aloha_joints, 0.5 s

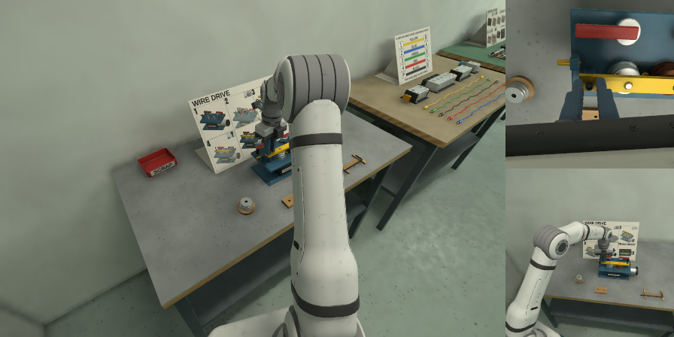R joints 9 37 86 0 58 143, 655 -98 141, 0 0 -100, 47 -88 0, 16. Torso joints 480. Base. Camera 4 130 696, 71 -18 -69, -24 -97 0
[0.164, 0.638, 1.493, 0.002, 1.007, 2.492, 0.14, 0.480, 0.000, 0.000, 0.000]

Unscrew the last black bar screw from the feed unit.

[0.161, 0.639, 1.491, -0.002, 1.008, 2.925, 0.14, 0.480, 0.000, 0.000, 0.000]
